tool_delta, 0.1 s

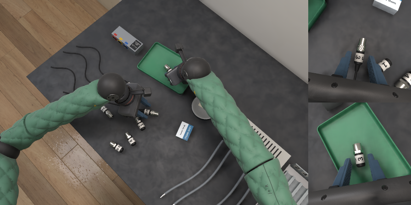R 59 1000 484, -31 86 41, 80 0 60, 36. L -43 1006 330, 47 88 -8, -24 4 -97, 36. Camera 1031, -1 94 34, 100 1 0

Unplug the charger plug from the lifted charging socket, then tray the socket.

R509500464500500500502 L508499465500500500502
